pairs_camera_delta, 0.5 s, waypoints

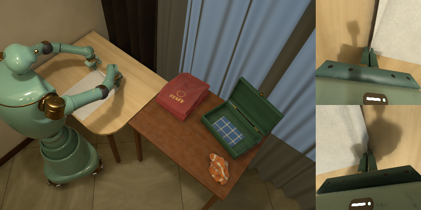R -313 -154 1984, 5 47 88, 65 -68 32, 5. L -510 -298 2073, 5 47 88, -65 68 -33, 2. Base. Camera 1615, 2 -54 -84

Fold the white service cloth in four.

R: position x=+6 y=-6 z=+4 rotation rx=+1.8 ry=+1.2 rz=-0.7 grip=+11 | L: position x=+7 y=-7 z=+4 rotation rx=+2.1 ry=+1.4 rz=-0.6 grip=+14 | base forward=+0 left=+0 turn_left=+0.0
